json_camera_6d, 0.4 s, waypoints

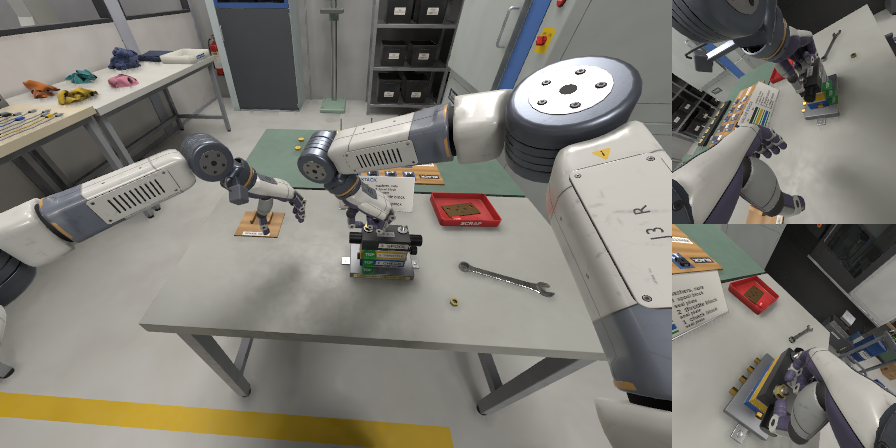R 78 12 594, 0 73 68, 100 -2 2, 15, tips 17 26 106, 17 69 108, 7 43 70, -10 41 62, -22 40 56. L -125 -3 597, 0 73 68, -85 36 -38, 71, tips 15 -4 125, 21 -89 126, 4 -89 126, -12 -90 122, -28 -92 108. Base. Head -2 43. Camera 534, 0 -73 -68
{"right": {"position": [0.078, 0.012, 0.594], "rotation": [-0.025, -0.679, 0.734, 1.000, -0.016, 0.019], "gripper": 0.015, "thumb": [0.017, 0.026, 0.106], "index": [0.017, 0.069, 0.108], "middle": [0.007, 0.043, 0.070], "ring": [-0.010, 0.041, 0.062], "little": [-0.022, 0.040, 0.056]}, "left": {"position": [-0.125, -0.003, 0.597], "rotation": [0.526, 0.579, -0.623, -0.850, 0.362, -0.382], "gripper": 0.071, "thumb": [0.015, -0.004, 0.125], "index": [0.021, -0.089, 0.126], "middle": [0.004, -0.089, 0.126], "ring": [-0.012, -0.090, 0.122], "little": [-0.028, -0.092, 0.108]}, "base": [0.000, 0.000, 0.000], "head": [-0.043, 0.749]}

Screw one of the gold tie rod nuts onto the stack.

{"right": {"position": [0.080, 0.010, 0.595], "rotation": [-0.792, -0.415, 0.448, 0.611, -0.537, 0.582], "gripper": 0.015, "thumb": [0.017, 0.026, 0.106], "index": [0.017, 0.068, 0.108], "middle": [0.007, 0.044, 0.074], "ring": [-0.011, 0.041, 0.064], "little": [-0.021, 0.039, 0.059]}, "left": {"position": [-0.125, -0.003, 0.597], "rotation": [0.526, 0.580, -0.622, -0.850, 0.362, -0.382], "gripper": 0.071, "thumb": [0.015, -0.003, 0.125], "index": [0.021, -0.089, 0.126], "middle": [0.004, -0.090, 0.126], "ring": [-0.012, -0.090, 0.122], "little": [-0.028, -0.092, 0.108]}, "base": [0.000, 0.000, 0.000], "head": [-0.043, 0.749]}
